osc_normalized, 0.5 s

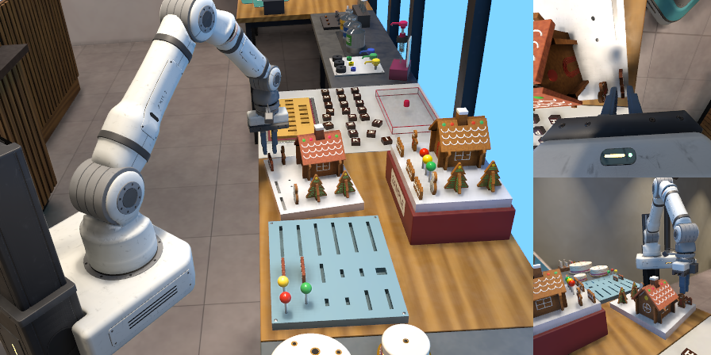R 646 84 62, 0 0 -100, -75 66 0, 17. Base. Camera -428 -853 874, 63 56 -54, 64 -77 -6

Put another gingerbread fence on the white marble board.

[-0.406, -0.453, 0.249, 0.002, -0.007, -0.043, 0.59, 0.000, 0.000, 0.000]
